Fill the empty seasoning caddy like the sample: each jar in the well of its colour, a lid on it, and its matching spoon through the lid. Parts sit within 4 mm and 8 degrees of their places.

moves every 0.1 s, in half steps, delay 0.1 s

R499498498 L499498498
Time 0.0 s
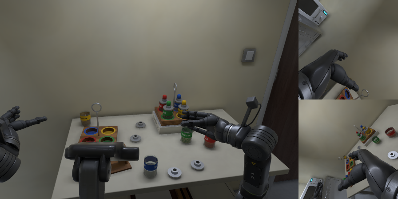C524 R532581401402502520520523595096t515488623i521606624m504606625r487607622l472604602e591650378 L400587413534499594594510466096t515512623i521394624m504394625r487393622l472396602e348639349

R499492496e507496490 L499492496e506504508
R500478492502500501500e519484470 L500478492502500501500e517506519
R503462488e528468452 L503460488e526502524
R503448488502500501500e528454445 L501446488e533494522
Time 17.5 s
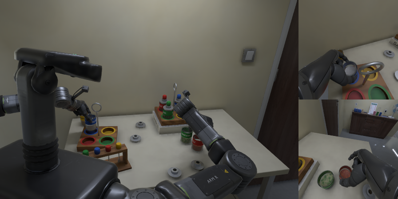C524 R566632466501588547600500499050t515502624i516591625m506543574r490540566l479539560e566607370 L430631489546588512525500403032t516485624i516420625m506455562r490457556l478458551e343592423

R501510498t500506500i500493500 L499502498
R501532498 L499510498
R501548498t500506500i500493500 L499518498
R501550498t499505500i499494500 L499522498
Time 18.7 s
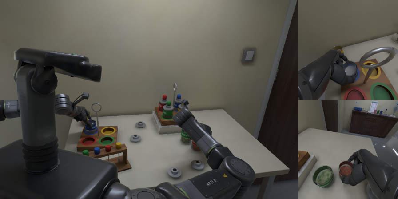C524 R566643466501588547600500499033t515513624i515578625m506544572r490540565l478539558e566612369 L430639489546588512525500403032t517485624i516420625m506455562r490457556l478458551e343595423

Rm500500497r500500497l501501498
Rm500500497r500500497l501500498
Ri502479496m500500497r500500497l500500498
R499496498 Lt501484498i500516498
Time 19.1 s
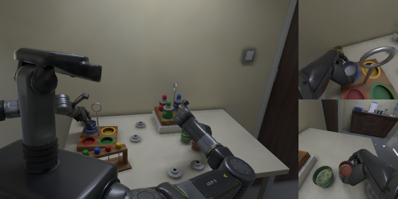C524 R566643466501588547600500499032t515513624i515578625m506544568r490540561l479540555e566612369 L430640489546588512525500403032t515485624i516420625m506455562r490457556l478458551e343595423

R499484498m501500497r500501497l500500498 Lt500495500i500505500
R495472496 Lt500501500i500499500
R474464491500498500500m500500497r500501498l500501498 Lt500501500i501499500
R447466483500494500500 Lt500501500i500498500
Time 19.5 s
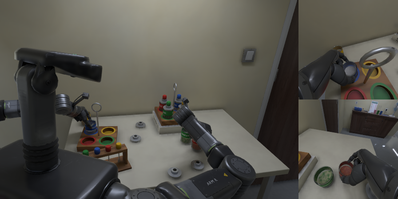C524 R565640466501588547600500499033t515513624i515577625m507544565r490541558l479540553e566611370 L430639489546588512525500403035t515487624i515418625m506455562r490457556l478458551e343595423

R419470479500490500500e497482510 Lt500502500i500498500
R398476478500486500500m500501499r499501499l500501499e496468515 Lt500506500i500495500m500500502r500501501l500501501
R388482479500484500500e490464522 Lt500511500i500491500m500501506r500501502l500500503
R385484480500484500500e484464527 L501496498t500509500i500493500m500502507r500502506l500501504
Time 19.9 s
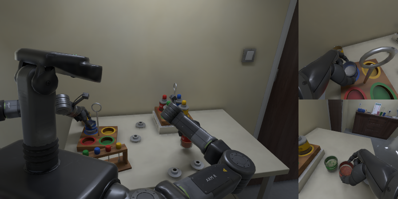C524 R549635462497588547600500506033t515513624i515577625m506544563r490541557l478541552e566607371 L430639489546588512525500403041t515491624i515414626m506455564r490458556l478459551e343595423

R385486482500484500500r500502499e476464533 L501482498m500501507r500501504l501503504
R383486486500482500500e470458539 L501466498m500500506r500501507l501502505
R385488489500482500500e463462542 L497450503
R386488491498482501500e458460544 L492448514r500501503
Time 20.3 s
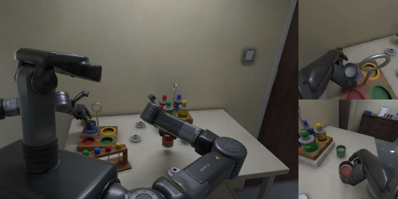C524 R526633459492588547598499517033t515513624i515577625m506545563r490543556l478542551e561600377 L430635489546588512525500403050t515498624i515409626m506457573r490459563l478461557e343594423

R384488492499482502500e449468548 L480454542r500500502l501500502
R383490496499482502500e445466547 L467470567m500500501
R384492499500482500500e439466547 L454486589
R385490501500482500500e433472546 L451496594
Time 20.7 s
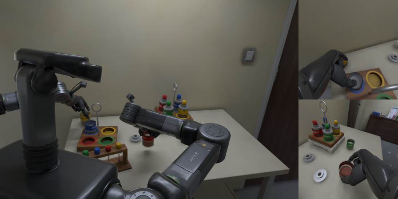C524 R502632458486588545596500529033t514513624i515577625m506545563r490543556l478542551e552593386 L425628499546588511525500403050t515498624i515409626m506457574r490460566l479461560e344591423

R385492501500482500500 L455508587
R385490503499480502500 L462510577
R386494506499482502500t502522496 L475516551
R385494509500482500500 L485516533
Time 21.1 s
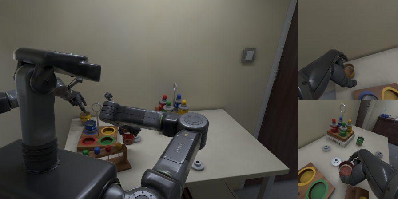C524 R479631459481588543591500541033t514513624i515577625m506545563r490543556l478542551e538589395 L416630516546588511524500403050t515498624i515409625m506457574r490459566l479461560e347592426

R385494511500482500500 L494510513
R386494514500482500500
R387494516502484501500
R389496519502484501500
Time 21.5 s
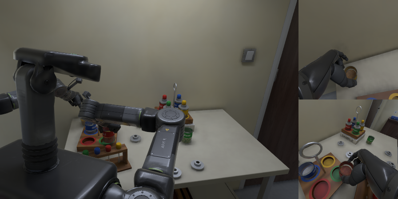C524 R456630462476589540586500551033t515514624i515578625m506545563r490543556l478542551e521588401 L414632519546588512524500403050t515498624i515409625m506457574r490459566l479461560e349593427

R399498519502486501500
R412500519501488502500
R436504515501492502500
R460506510
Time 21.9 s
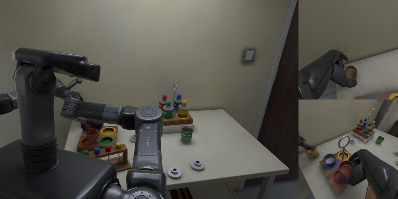C524 R436631466473588538581500559033t515514624i515578625m506545563r490543556l478542551e504588404 L414632519546588512525500403050t515498624i515409625m506457574r490459566l479461560e349593427

R482502503500498500500
R496498499
hold
R503496497502500501500
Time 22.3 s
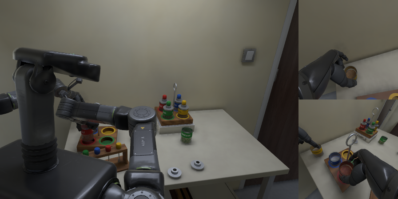C524 R432632467472589537580500560033t515514624i515578625m506545563r490543556l478542551e499589404 L415632519546588512525500403050t515498624i515409625m506457574r490459566l479461560e349593427

hold
hold
R501506498 L499518498t500497500i499502500
R502514499e498518501 L499538498t500495500i499505500
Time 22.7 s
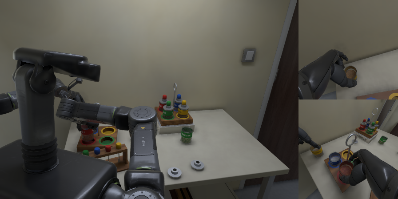C524 R433632467472588538580500560033t515514624i515578625m506545563r490543556l478542551e499589404 L415632519546588512525500403050t515498624i515409625m506457574r490459566l479461560e349593427

R502520499 L499550498i500505500
R502520499 L501542498t500495500i500504500e500510500
R501520496 L501528498t500496500i500504500
R501522496 L501512496t500496500i500505500
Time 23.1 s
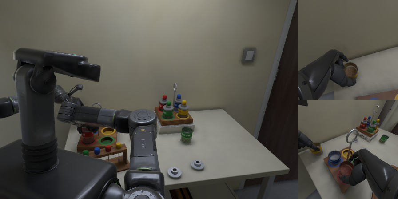C524 R433636468472588538580500560033t515514624i515578625m506545563r490543556l478542551e499592405 L414642519546588512525500403042t515492624i515414625m506457574r490459566l479461560e349596427

R501516496 Lt500496500i500505500
R503510497 Lt500496500i500505500
R501502496 Lt500496500i500505500
Lt500497500i501500500
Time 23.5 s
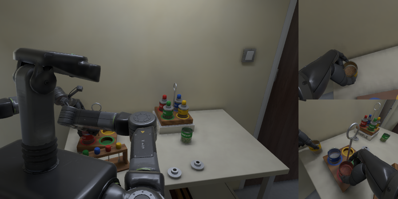C524 R433640467472588538580500560033t515514624i515578625m506545563r490543556l478542551e499594405 L414643519546588512525500403035t515488624i515420626m506457574r490459566l479461560e349596427

Li500504500
Lt501489499i501512499m500500497r500500497l500500498
Lt502482498i502520497l500500497
Lt501480497i502520496m500500497r500500497l501500497
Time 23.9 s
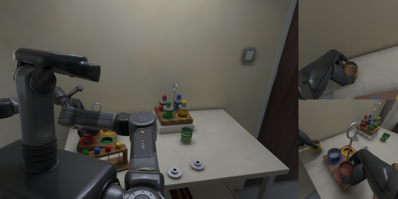C524 R433640467472588538580500560033t515514624i515578625m506545563r490543556l478542551e499594405 L414643519546588512525500403033t515487624i515421626m506457573r490459565l479461559e349596427

Lt501478496i502522495m500500497r500500497l501499497
Li502521496m500500497r500500497
Lm500500497r500500497l500500498
Lm500500497r500500497l500500498
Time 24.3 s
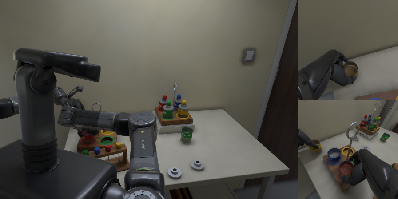C524 R433640467472588538580500560033t515514624i515578625m506545563r490543556l478542551e499594405 L414643519546588512525500403032t515486624i515422625m506457569r490460561l479460555e349596427

hold
R503496497 L503496497m500500497r500499497l500499498
hold
Lm500500497r500499498l500499498
hold
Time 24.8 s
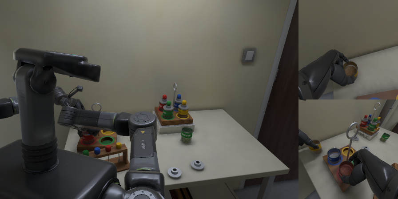C524 R433640467472588538580500560033t515514624i515578625m506545563r490543556l478542551e499594405 L414643519546588512525500403032t515486624i515422625m506457565r490459558l478459552e349596427

hold
R502498499t501511499i501489499 Lt502479497m500498499r500499499l500499499
Rt501500500i500499500
Rt500499500i500501500
Rt500499500i500501500
Rt500499500i500502500
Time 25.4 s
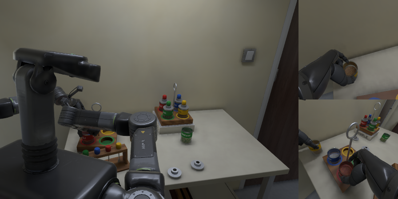C524 R433640467472588538580500560036t515511624i515579625m506545563r490543556l478542551e499594405 L414643519546588512525500403033t515486624i515422625m506455563r490458556l478458551e349596427

Rt500498500i500502500
Rt500492500i500509500m500499504r500498503l501498502
Rt500491500i500511500m500498507r500499503l501497503
Ri500508500m500499509r500498506l500498505
Rt500497500r500500504
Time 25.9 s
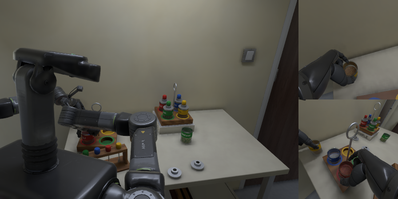C524 R433640467472588538580500560048t515503624i515590625m506543568r490542559l479539554e499594405 L414643519546588512525500403033t515486624i515422625m506455563r490458556l478458551e349596427

Rm500501504r500499502l501500503
Rr500500502l501500502
Rm500500502r500500502
Rm500500501r500500502l500500502
Rr500500502 L501488498
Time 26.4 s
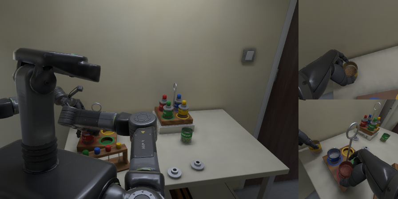C524 R433640467472588538580500560051t515502624i515591625m506543574r490541563l479539558e499594405 L414643519546588512525500403033t515486624i515422625m506455563r490458556l478458551e349596427

L502474499
L511464499500504500500t503478496r499499500
Rr500499501 L523462498500514500500
R501488496 L540466497500524500500
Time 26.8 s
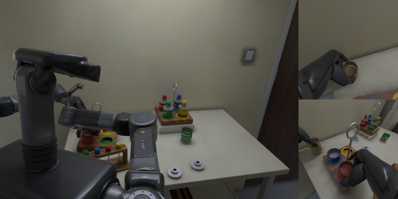C524 R433640467472588538580500560051t515502624i515591625m506543574r490541565l479539559e499594405 L415639519546588511523500403033t515486624i515422625m506455563r490457556l478458551e349595427

R501474496 L555470495500532500500
R503460497 L565474489500538500500
R509454498 L565478483502540501500
R527460499500502500500 L562480478502540501500
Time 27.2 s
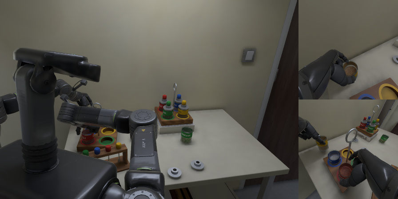C524 R433635467472588538580500560051t515502624i515591625m506543574r490540566l479539559e499592405 L426634518547588500501500400033t516486624i515422625m506455563r490457556l478458551e354594430

R555468503500506500500 L559484473501540498500
R585478507500510500500 L556486470501542498500e527502514
R603484510500512500500 L553486467500542500500
R611488510500514500500 L550486462502540501500
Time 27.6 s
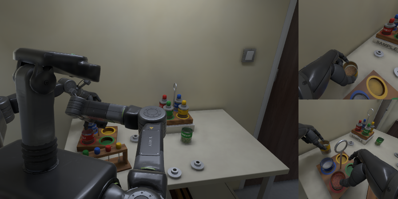C524 R445629469474588539583500556051t515502624i515591625m506543574r490540566l479539559e507588404 L437632512546588487473500404033t516486624i515422625m506455563r490457556l478458551e359595433

R614492509500514500500 L548488455500540500500
R614494509500514500500 L545490450500540500500
R614494509500514500500e572506479 L540492445500542500500
R614496509500514500500 L535496443500538500500
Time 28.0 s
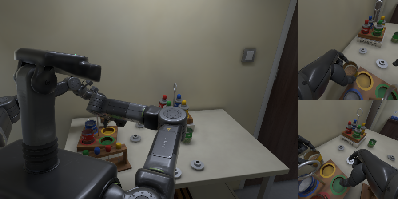C524 R467628471477588541588500548051t515502624i515591625m506543574r490540566l479539559e523587401 L446630504540588476448500415033t516486624i515422625m506455563r490457556l478458551e363596435

R616498510500516500500 L530498444500534500500
R616498510500516500500 L522502450500528500500
R613498511500516500500 L515504463500520500500
R613498511500516500500 L506504477
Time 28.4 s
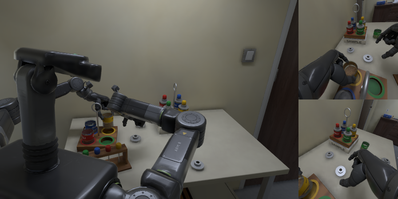C524 R490628474481588543592500539051t515502624i515591625m506543574r490540566l479539559e536588396 L452630493534589468430500428033t516486624i515422625m506455563r490457556l478458551e365598435

R613498511501516498500 L503502488498504499500
R614500509500516500500
R614500509500514500500
R614502509500514500500
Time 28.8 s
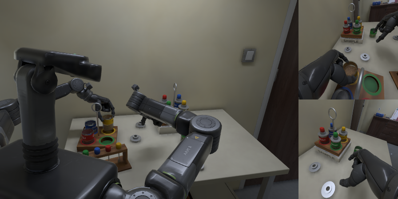C524 R512628476486588545596500529051t515502624i515591625m506543574r490540566l479539559e546588390 L452631492533588466428500430033t516486624i515422625m506455563r490457556l478458551e365599435

R614502509501514498500
R614502509500516500500
R614504509500514500500 Lt501478497
R607506509500512500500
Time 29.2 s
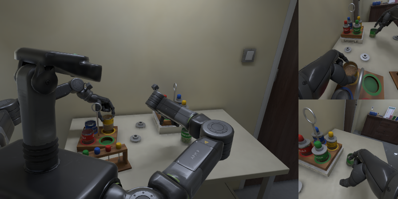C524 R534629479491589546598500519051t515502624i515591625m506543574r490540566l479539559e554589384 L452631492533588466428500430033t516486624i515422625m506455563r490457556l478458551e365599435

R597508509502512499500
R575508506502510499500
R553508502
R529506500500502500500
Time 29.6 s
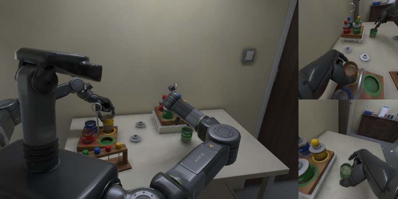C524 R552631481494588547599500512051t515502624i515591625m506543574r490540566l479539559e557591381 L452631492533588466428500430033t515486625i515422625m506455563r490457556l478458551e365599435

hold
hold
hold
hold
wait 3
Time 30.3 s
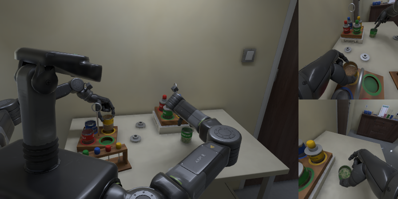C524 R555632481495588546599500512051t515502624i515591625m506543574r490540566l479539559e558591380 L452631492533588466428500430033t515486625i515422625m506455563r490457556l478458551e365599435

R498498499
L499498498
hold
hold
L501496498
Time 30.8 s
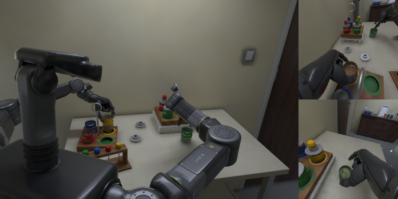C524 R554632481495588546599500512051t515502624i515591625m506543574r490540566l479539559e558591381 L452632492533588466428500430033t515486625i515422625m506455563r490457556l478458551e365599435

hold
R501508496t500505500i500496500 L501500498
R501530498 L501510498
R501546498t500505500i500496500 L500518500
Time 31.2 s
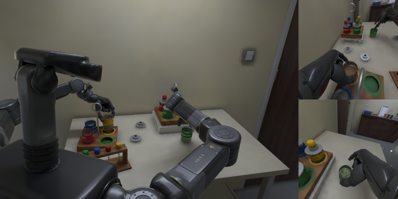C524 R554633481495588546599500512047t515504624i515589625m506543574r490540566l479539559e558591381 L452632492533588466428500430033t515486625i515422625m506455563r490457556l478458551e365599435

R501550498t500504500i500496500 L500522500
R501536498t500504500i500495500 L501520498
R499522498t500504500 L499522496
R499506498t500504500i500495500 L499518496
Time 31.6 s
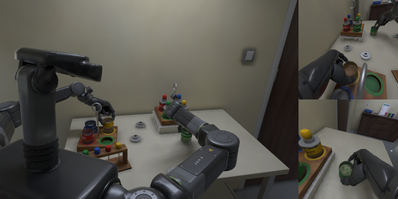C524 R555642481494588546599500512039t515509624i515583625m506543574r490540566l479539559e558596381 L452637492533588466428500430033t515486625i515422625m506455563r490457556l478458551e365602435

Rt500504500i500495500 L499512498
Ri500495500 L501506498
Rt500503500i500501500
Rt501504500i501495500
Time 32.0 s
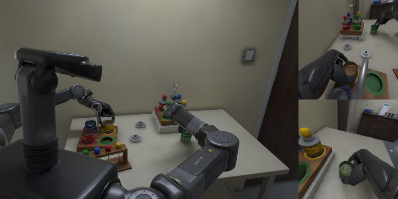C524 R554643481495588547599500512035t515512624i515580626m506543574r490540566l479539559e558596381 L452640492533588466428500430033t515486625i515422625m506455563r490457556l478458551e365603435

Rt501511499i501487498m500500497r500500498l500501498
Rt501518497i502479496r500500497l501500497
Rt501520497i502480496m500500497r500500497l501501497
Rt501522496i502479496m500500497r500500497l501501498
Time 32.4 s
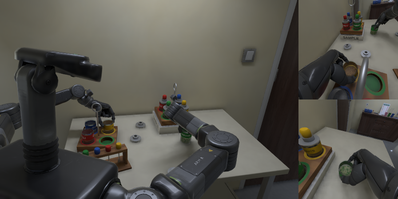C524 R554643481495588546599500512032t515513624i515578625m506544572r490540563l479539557e558596381 L452640492533588466428500430033t515486625i515422625m506455563r490457556l478458551e365603435

Rm500500497r500500497l501501498
Rm500500497l500500498
R501496498m500500497r500500497l500500498 L499498498t501484497i502516497
R501484498 Lt500494500i500505500
R495470496t501521497i503479496m500500497r500501497l500501498 Lt500501500i500499500
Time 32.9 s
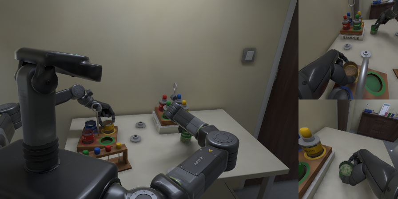C524 R554643481495588546599500512032t515514624i514578625m506544567r490540560l479540554e558596381 L452640492533588466428500430033t515486625i515422625m506455563r490457556l478458551e365603435

R472460494500498500500 Lt500501500i500499500
R446462491500492500500 Lt500501500i500498500
R414470486500488500500m500501498r500501499l500501499 Lt500502500i500498500
R396474485500486500500 Lt500505500i500495500m500501502r500501501l500501501
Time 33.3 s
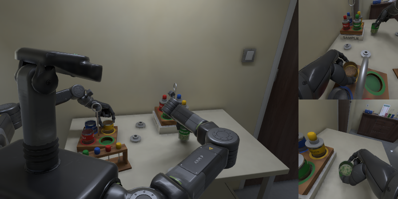C524 R550637481494588546599500514032t515514624i515578625m506544565r490541557l478541552e557593381 L452640492533588466428500430036t515489625i515420626m506455563r490457556l478458551e365603435

R384478484500484500500 Lt500509500i500490500m500501505r500500503
R384480484500482500500r499501499 L501494498i500491500m500500506r500501504l501502505
R385486482500480500500 L501482498m500500506r501503504l501501503e501486502
R384486484500480500500 L502464499m500500506r500502506l501501506
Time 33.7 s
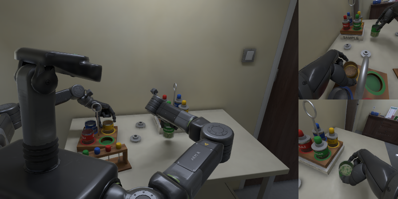C524 R528633478489588545597499524033t515514624i515578625m506545563r490542556l478542551e554591385 L452640492533588466428500430048t515496625i515410626m506456567r490458559l478459552e365603435

R385488482499480502500 L504448501502498501500m500501505r500501505
R382486484499480502500 L510436509502494501500l500501504
R385490482500482500500 L523428523500484500500r500500502
R384490484500480500500 L539422538500474500500
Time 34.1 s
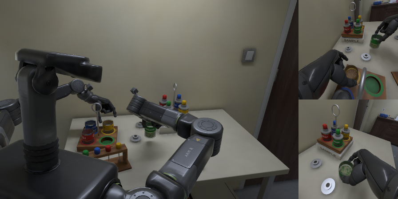C524 R505631475483588543593500537033t515514624i515578625m506545563r490542556l478542551e547590390 L452631493533588467429500429050t515498625i515409626m506456574r490460565l479461558e365599436

R386492485500480500500 L553418540500466500500
R386492485499480502500 L563416534502462501500e554440509
R385494482501482502500 L569414519502458501500
R385494482502484501500 L571414507502458501500
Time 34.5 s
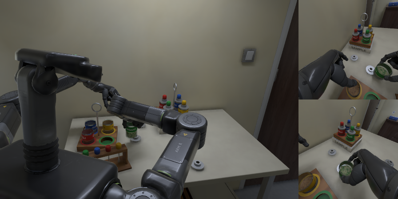C524 R482630472478589541587500549033t515514624i515578625m506545563r490542556l478542551e536589396 L462616501539588474445500416050t515498625i515409626m506456574r490460566l478461559e375590438

R397498484500486500500 L572420493500460500500
R410500487500486500500 L578422482500462500500
R434504490500490500500 L574430473500464500500
R458506493500494500500 L565440468502470501500
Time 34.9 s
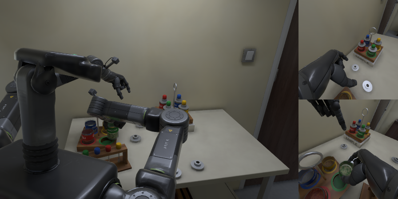C524 R460630470473588538582500558033t515514624i515578625m506545563r490542556l478542551e523588401 L476601502545588486470500405050t515498625i515409626m506456574r490460566l478461559e386577438

R479504494 L549454472502480501500
L535470481500488500500
L517484490
hold
